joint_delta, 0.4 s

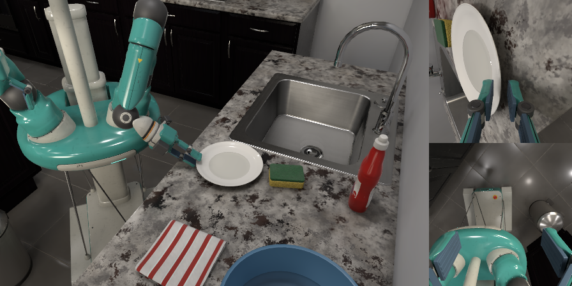R joints -26 17 75 -18 97 25, 434 -142 264, 0 0 -100, 0 -100 0, 96. L joints -16 30 127 -87 71 58, 466 287 25, 33 73 -61, -25 -55 -80, 18. Torso joints 507. Camera 1205 89 689, -74 26 -62, 33 94 0

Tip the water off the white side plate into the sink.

R500501499500501500500 L526508496474489504499
